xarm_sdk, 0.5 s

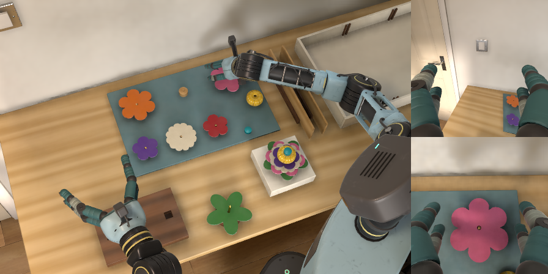R 614 -380 64, 49 -34 -80, -58 -82 0, 108, tips 19 -62 131, 19 62 131, -19 62 131, -19 -62 131. L 538 245 472, 93 -37 -7, -37 -93 -1, 112, tips 19 66 131, 19 -66 131, -19 -66 131, -19 66 131. Base. Camera 150 486 1476, 24 -39 -89, -82 -56 3
right.set_servo_cartesian([613.9, -379.8, 64.4, -180.0, -36.5, -35.2])
right.set_gripper_position(821)
right.move_thumb(18.6, -61.9, 131.3)
right.move_index(18.6, 62.2, 131.1)
right.move_middle(-18.6, 61.7, 131.5)
right.move_ring(-18.6, -61.8, 131.4)
left.set_servo_cartesian([537.7, 245.2, 472.5, -172.5, -85.8, -29.0])
left.set_gripper_position(850)
left.move_thumb(18.6, 66.1, 131.0)
left.move_index(18.6, -66.2, 131.0)
left.move_middle(-18.6, -66.2, 131.0)
left.move_ring(-18.6, 66.2, 131.0)
base.move(0.0, 0.0, 0.0)

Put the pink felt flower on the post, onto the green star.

right.set_servo_cartesian([615.1, -379.4, 39.7, -180.0, -36.5, -34.9])
right.set_gripper_position(816)
right.move_index(18.6, 61.7, 131.0)
right.move_middle(-18.6, 61.4, 131.3)
right.move_ring(-18.6, -61.5, 131.3)
left.set_servo_cartesian([538.0, 245.2, 472.4, -172.0, -85.9, -29.5])
base.move(0.1, -0.1, 0.0)
